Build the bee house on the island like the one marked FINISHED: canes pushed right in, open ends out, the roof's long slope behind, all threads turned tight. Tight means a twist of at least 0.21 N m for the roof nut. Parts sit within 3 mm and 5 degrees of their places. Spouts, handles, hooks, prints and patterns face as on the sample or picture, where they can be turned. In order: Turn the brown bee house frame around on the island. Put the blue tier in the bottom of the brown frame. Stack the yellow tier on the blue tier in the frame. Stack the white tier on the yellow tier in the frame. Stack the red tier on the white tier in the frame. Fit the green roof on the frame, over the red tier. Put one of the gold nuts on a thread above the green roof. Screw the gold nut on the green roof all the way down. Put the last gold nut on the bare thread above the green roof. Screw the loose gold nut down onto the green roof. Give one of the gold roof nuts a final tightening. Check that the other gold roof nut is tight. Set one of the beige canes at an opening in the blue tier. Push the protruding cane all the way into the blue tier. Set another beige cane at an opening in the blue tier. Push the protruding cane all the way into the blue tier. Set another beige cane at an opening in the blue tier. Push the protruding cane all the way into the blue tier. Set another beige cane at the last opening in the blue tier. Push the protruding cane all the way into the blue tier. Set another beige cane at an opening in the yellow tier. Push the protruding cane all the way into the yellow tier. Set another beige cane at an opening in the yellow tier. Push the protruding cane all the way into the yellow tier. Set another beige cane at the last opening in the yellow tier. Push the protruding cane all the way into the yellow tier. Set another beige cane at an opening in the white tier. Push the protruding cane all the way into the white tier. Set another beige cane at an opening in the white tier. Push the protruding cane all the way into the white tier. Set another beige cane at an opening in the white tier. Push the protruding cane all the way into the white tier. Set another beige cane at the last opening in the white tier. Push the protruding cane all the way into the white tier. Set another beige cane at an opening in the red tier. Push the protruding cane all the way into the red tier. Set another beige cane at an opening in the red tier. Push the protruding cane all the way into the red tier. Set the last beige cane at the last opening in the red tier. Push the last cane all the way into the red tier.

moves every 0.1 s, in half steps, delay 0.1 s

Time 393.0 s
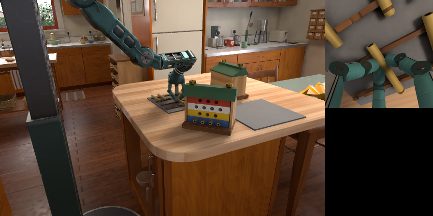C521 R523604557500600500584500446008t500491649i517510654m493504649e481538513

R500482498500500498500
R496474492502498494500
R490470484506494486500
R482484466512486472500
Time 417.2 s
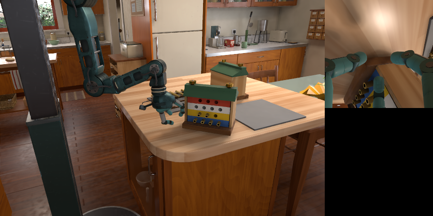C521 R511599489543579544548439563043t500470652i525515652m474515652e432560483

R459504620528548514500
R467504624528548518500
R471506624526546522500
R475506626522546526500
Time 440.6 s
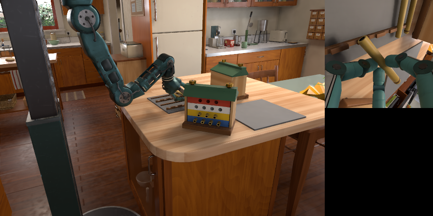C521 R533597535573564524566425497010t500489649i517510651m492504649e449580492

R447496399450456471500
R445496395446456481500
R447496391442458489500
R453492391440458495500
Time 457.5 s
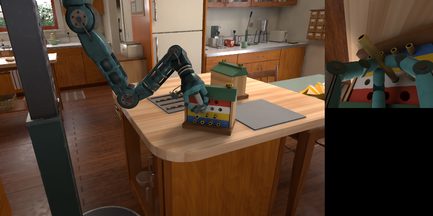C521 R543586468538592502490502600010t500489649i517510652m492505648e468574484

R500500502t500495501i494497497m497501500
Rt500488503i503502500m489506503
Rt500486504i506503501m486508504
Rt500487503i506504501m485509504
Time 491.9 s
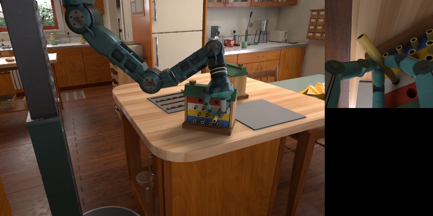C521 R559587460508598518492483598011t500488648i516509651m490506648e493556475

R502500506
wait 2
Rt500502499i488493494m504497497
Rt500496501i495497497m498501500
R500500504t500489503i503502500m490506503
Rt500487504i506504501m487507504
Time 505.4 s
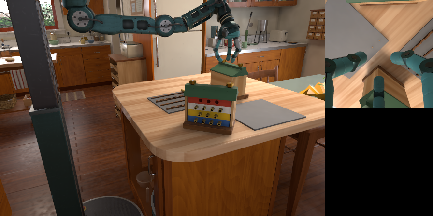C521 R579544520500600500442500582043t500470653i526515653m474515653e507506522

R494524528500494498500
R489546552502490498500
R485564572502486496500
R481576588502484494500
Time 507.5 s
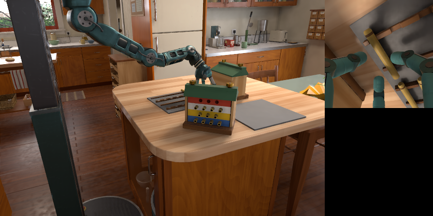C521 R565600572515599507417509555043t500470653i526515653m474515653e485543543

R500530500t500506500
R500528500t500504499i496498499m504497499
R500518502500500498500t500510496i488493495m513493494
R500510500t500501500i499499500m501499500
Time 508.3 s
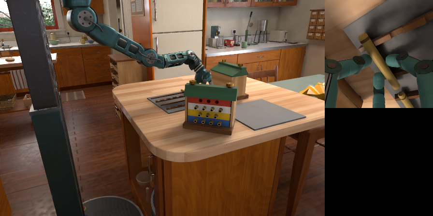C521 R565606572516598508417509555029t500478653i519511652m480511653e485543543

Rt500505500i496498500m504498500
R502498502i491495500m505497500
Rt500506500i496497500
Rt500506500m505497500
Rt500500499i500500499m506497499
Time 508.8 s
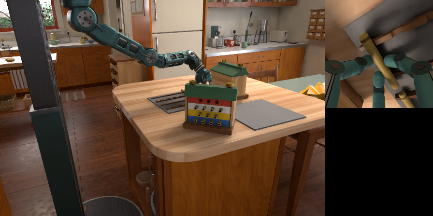C521 R565606572516598508417509555021t500482653i516509654m484509653e485543543

Rt500504498i492495496m505497497
Rt500507496i484491492m510495494
Rt500513494i480489489m515491490
hold
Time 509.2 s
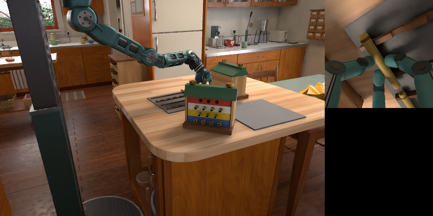C521 R565606572516598508417509555015t500486652i516509653m488507651e485543543

Rt500509496i482490491m511494494
Rt500503499i485491493m505497498
hold
hold
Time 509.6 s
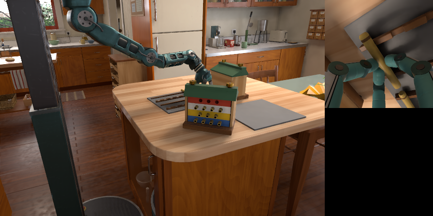C521 R565606572516598508417509555009t500490650i517510654m492505649e485543543

Rm505497497
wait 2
R500500500
R500496500
R502488500
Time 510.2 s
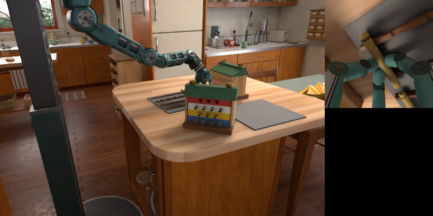C521 R565606572516598508417509555010t500490650i517510654m492505650e485543543

R502482500
R500478500
R498474500
R492462506
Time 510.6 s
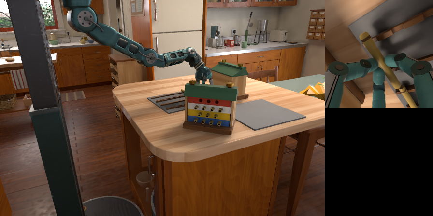C521 R565601572516598508417509555010t500490650i517510654m492505650e485543543

R484454512
R462460526
R438474539498502502500
R413490555t500503498i484491491
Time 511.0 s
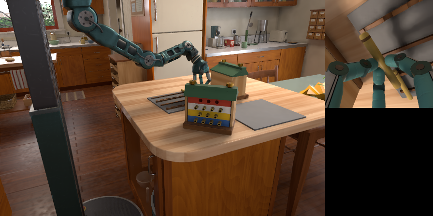C521 R557593577516598508417509555010t500490650i517510654m492505650e480548545

R399500563t500505497i482490490m507496495
R399510559t500506496i481489489m509495494
R411516549502500500500i480488489
R440526531
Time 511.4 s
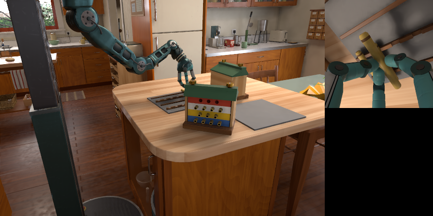C521 R536594590516598508417509555008t500491649i516510654m492505649e467556550

R466534516t500503499i482490491m507496496
R488530508t500501500i485491492m505497497
R498520504
R500510500
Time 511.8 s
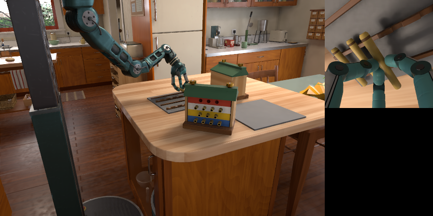C521 R532600592516598508417509555009t500491649i517510654m492505649e464558550

hold
R500500500
hold
R500502500
R500510500496502498500
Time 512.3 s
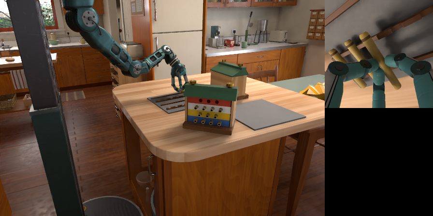C521 R532601592516598508417509555009t500491649i517510654m492505649e464558550

R500518500492504496500
R500522502492504496500
R500520502
R498512500
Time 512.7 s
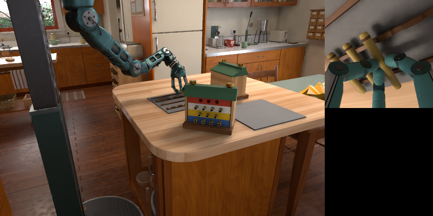C521 R532605592518598503419513557009t500491649i517510654m492505649e463557551

hold
R500500500
hold
Rm504497497
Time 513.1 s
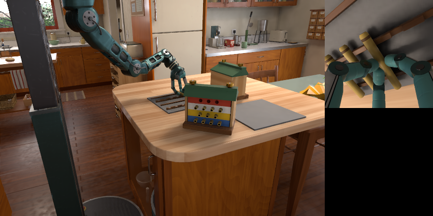C521 R532606592518598503419513557009t500491649i517510654m492505649e463557551

Rt500498500i489494494m501500499
Rt500492502i497498497m494504502
Rt500487503i503501499m489506503
Rt500488503i503502499m489506503
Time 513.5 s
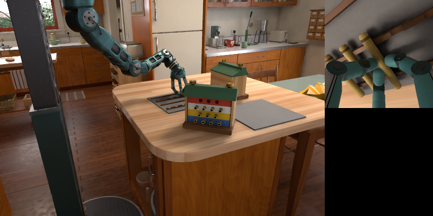C521 R532606592518598503419513557017t500484651i517510653m487507651e463557551

Rt500490502i504502499m490506502
Rt500497501i502501500m496503501
Rm499501500
hold
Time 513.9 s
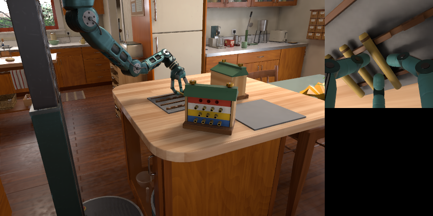C521 R532606592518598503419513557030t500477653i520511652m479512652e463557551

Rt500501500
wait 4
R500496500t500494500i505503500m496502500
R500492500t500493500i506503500m495503500
R500484500
R500480500
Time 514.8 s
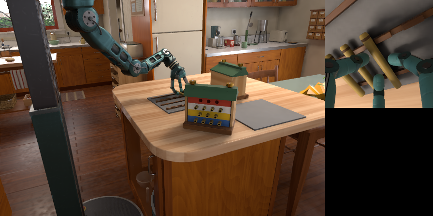C521 R532605592518598503419513557039t500472653i524514652m476514652e463557551

R500480500
R500484500500502500500
R502488500502508500500
R502492502504516498500
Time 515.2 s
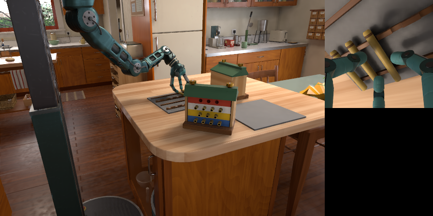C521 R532601592518598503419513558043t500470653i526515652m475515652e464556552

R504492506508534496500
R506490510514550496500
R510490510518560494500
R510492510522566494500
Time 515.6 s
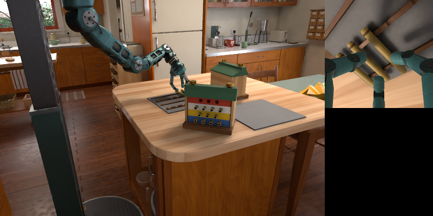C521 R533599594522597506440509579043t500470653i526515652m474515652e467551556

R510492510524568496500
R510492510524566496500
R510494510524566496500
R512496510526566496500
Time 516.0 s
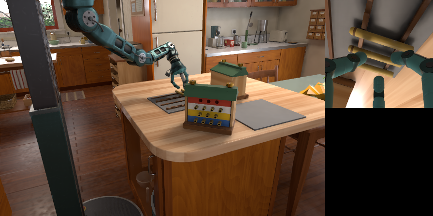C521 R535597596530595509486495599043t500470653i526515652m474515652e472542560

R512498510528566496500
R512498510528566496500
R510498510530566498500
R508496508530566500500
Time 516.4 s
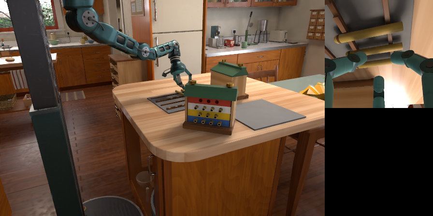C521 R538597599538592512534474591043t500470653i526515652m474515652e476536560

R506498504528566504500
R504498502526566506500
R500498498524566510500
R496498494522566512500
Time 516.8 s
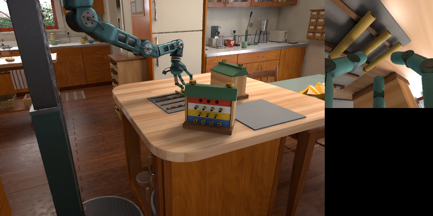C521 R539596600541591511573461556043t500470653i526515652m474515652e480534558

R492500490518566514500
R488504486514568516500
R482504484512568516500
R478506482508568516500
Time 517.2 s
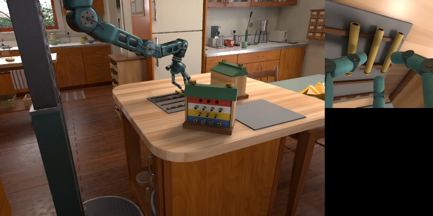C521 R536596597534594503594466508043t500470653i526515652m474515652e482536554

R476508480504568516500
R478508480502566514500
R480510482500556510500
R484510486500542508500
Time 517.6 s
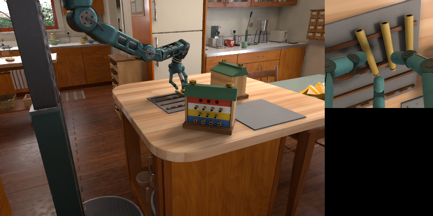C521 R531598593522597491589476461043t500470653i526515652m474515652e481541550

R492508492500526504500
R498506496500512502500
R498504500500504500500
R500502500
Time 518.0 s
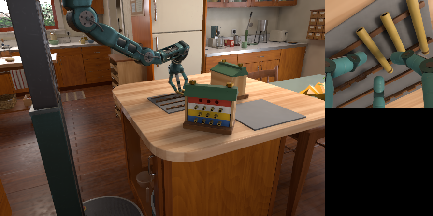C521 R529600591518598488582479446043t500470653i526515652m474515652e481543549

R500500500
hold
R500502500t500504500i498499500m502499500
R500518500500498500500t500506500i496497500m504498500
R500532498
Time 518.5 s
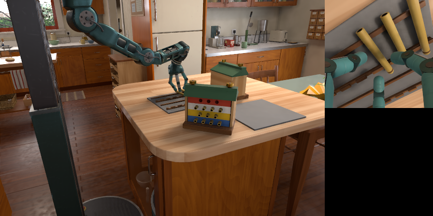C521 R529602591518598488582478447039t500473653i524514653m476514652e481543549

R500530498502498500500t500504500i496497500m504498500
R500520500t500504498i496498498m504498498
R500510500t500510496i489494495m511494495
Rt500502500i498499500m501499500
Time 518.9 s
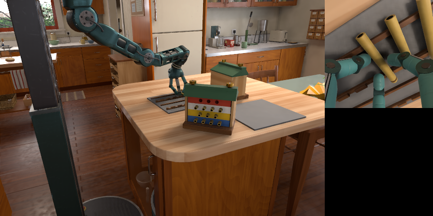C521 R529606591518598489582479447026t500480651i518511651m481511651e480544549

Rt500504499i494497498m505497498
Rt500494502i504503503m496502503
Rt500496501m497502502
Ri505503502
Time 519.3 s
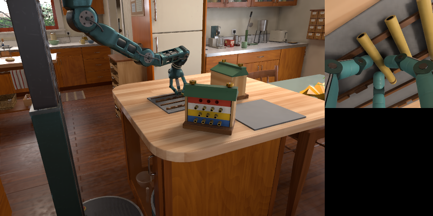C521 R529606591518598489582479447026t500478652i518510652m482510652e481544549

Rt500505501i497498501m503499501
R498500498t500510500m508495500
R496500498t500505500i495497500m504497500
Rt500506500i494497500m505497500
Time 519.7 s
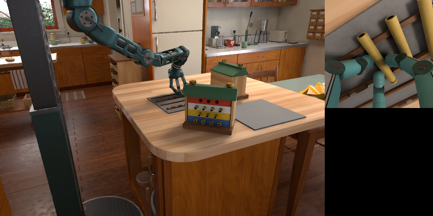C521 R529606591518598489582479447018t500484653i517510654m486508653e480545549

Rt500502499i494497497m503498498
Rt500507497i489494494m509495495
Rt500509495i486492492m511494493
hold
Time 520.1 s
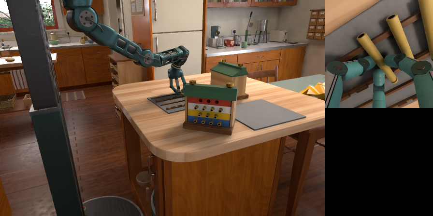C521 R529606591518598489582479447013t500487652i516509653m490506650e480545548

Rt500508496i485492492m509495495
hold
hold
Rm507496496
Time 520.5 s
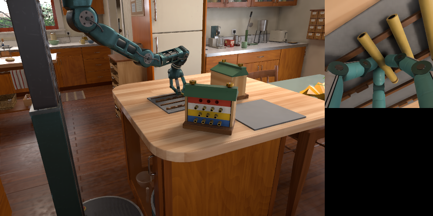C521 R529606591518598489582479447011t500489651i517510653m491505650e480545548

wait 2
R500496500
R500494500
R500488500
R500484500
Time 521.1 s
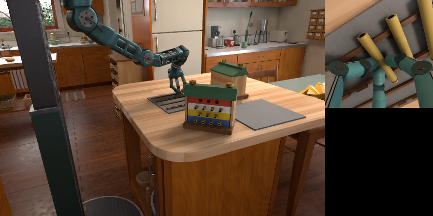C521 R529605591518598489582479447011t500489651i517510653m491505650e480545548

R500482500
R502478498500500498500
R504474490504496490500
R506476480508492480500
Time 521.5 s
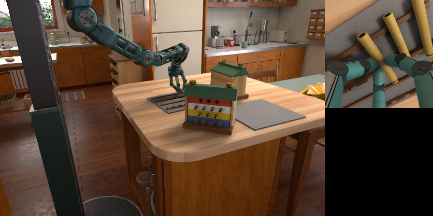C521 R529601591520597489582478448011t500489651i517510653m491505650e479547547

R508490460510484468500m508496496
R509504444512478458500t500508496i482490490m510494494
R501508422511468450500t500509495i481489489m512493493
R495504402505462444500
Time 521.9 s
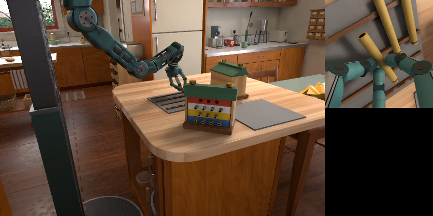C521 R532599582545589502581461456010t500490650i517510653m491505650e466565535

R485496386495458446500m511494493
R481488378485458450500
R477484376476458456500
R475484378468460462500
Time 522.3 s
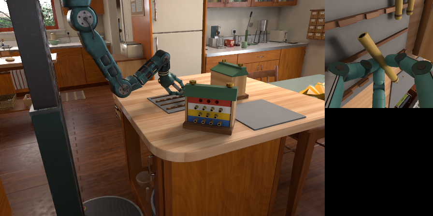C521 R529597557572567517569430484009t500491650i517510653m492504650e445579516

R475486378462464470500
R475486378456466476500
R473484378454466484500
R469486378452466489500
